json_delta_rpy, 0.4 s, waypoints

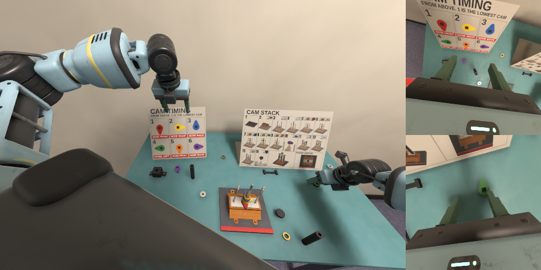R 614 -265 48, 33 16 -93, 41 -91 -1, 59. L 456 340 335, 31 15 -94, 42 -91 0, 70. Base. Camera 93 39 597, 68 35 -65, 46 -89 0

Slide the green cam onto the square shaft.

{"right": {"position": {"x": 27.6, "y": -16.4, "z": -13.8}, "rotation": {"roll": -1.0, "pitch": 1.6, "yaw": 0.0}, "grip": 0.57}, "left": {"position": {"x": -0.4, "y": 0.1, "z": 0.1}}, "base": {"forward": 0.1, "left": 0.0, "turn_left": 0.0}}
